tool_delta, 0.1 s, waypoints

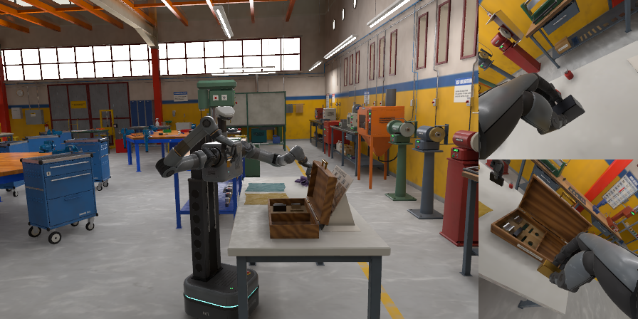R -58 274 1822, 0 100 -1, 99 0 -12, 8, tips 17 33 123, 24 58 125, 6 58 124, -14 43 56. L 469 499 2297, -1 100 0, -96 -1 -26, 19, tips 17 -30 123, 25 -65 125, 6 -65 124, -14 -42 56. Base. Camera 1429, 0 15 99, 100 3 0

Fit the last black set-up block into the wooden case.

R500498499500500500492t503525490i499484493m500490495r500499501 L502527491501500524486t503470488i499516494m500516493r500500500 B500500500
